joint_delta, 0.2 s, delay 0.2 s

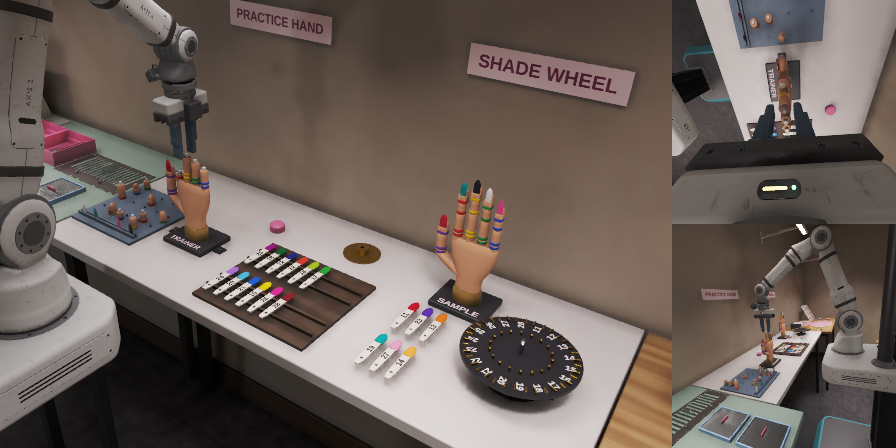R joints -11 14 113 0 52 100, 503 83 1023, 1 0 -100, 100 1 1, 27. Torso joints 491. Base. Camera -357 -896 1558, 72 49 -49, 58 -82 4

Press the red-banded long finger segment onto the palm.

R421525453500522579500 B500500500
